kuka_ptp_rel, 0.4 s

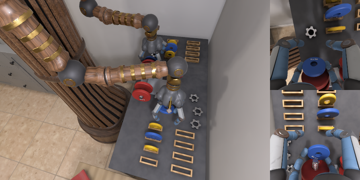R joints 16 10 -33 86 -9 -98 -120, 600 -210 890, 0 -26 -96, -71 68 -19, 130, tips 0 -64 179, 63 0 179, -12 85 178, -38 -10 172. L joints -11 -11 -6 108 -12 -98 -127, 448 180 888, 3 19 -98, 79 60 14, 113, tips 0 64 179, 64 0 179, 7 -69 179, -60 5 178. Torso joints 628. Base. Camera 583 -547 1621, -21 50 -84, 96 26 -9

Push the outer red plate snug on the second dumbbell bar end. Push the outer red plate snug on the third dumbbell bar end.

R: PTP_REL {A1 -0.08, A2 0.11, A3 -0.02, A4 -0.16, A5 0.05, A6 0.00, A7 0.09}
R: GRIP(77.3)
R: SET_middle({middle_x 4.9, middle_y -15.4, middle_z -5.1})
R: SET_ring({ring_x -17.8, ring_y 7.1, ring_z 6.0})
L: PTP_REL {A1 1.16, A2 -0.76, A3 2.34, A4 0.39, A5 0.43, A6 0.96, A7 -3.29}
L: GRIP(111.8)
L: SET_middle({middle_x -2.7, middle_y 4.6, middle_z -1.7})
L: SET_ring({ring_x -2.2, ring_y -1.4, ring_z 1.1})
SET_base({forward -0.1, left -0.3, turn_left -0.07})
